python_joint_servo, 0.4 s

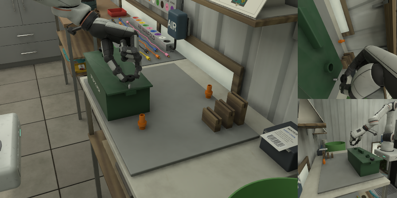R joints -26 -6 127 -78 53 35, 556 51 185, 10 -58 -81, 99 13 3, 11, tips 22 45 176, 22 91 177, 9 64 89, -14 60 80, -31 59 72. Torso joints 458. Base. Camera 321 -763 612, 30 80 -52, 94 -35 0
arm.servo_j([-0.449, -0.097, 2.209, -1.361, 0.918, 0.609])
arm.gripper.move(0.011)
arm.move_thumb(0.022, 0.045, 0.176)
arm.move_index(0.022, 0.091, 0.177)
arm.move_middle(0.009, 0.064, 0.089)
arm.move_ring(-0.014, 0.060, 0.080)
arm.move_little(-0.031, 0.059, 0.072)
torso.move(0.458)
base.move(0.000, 0.000, 0.000)

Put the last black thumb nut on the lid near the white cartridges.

arm.servo_j([-0.451, -0.092, 2.224, -1.375, 0.909, 0.636])
arm.gripper.move(0.000)
arm.move_thumb(0.023, 0.053, 0.174)
arm.move_index(0.023, 0.084, 0.175)
arm.move_ring(-0.014, 0.061, 0.079)
arm.move_little(-0.030, 0.059, 0.072)
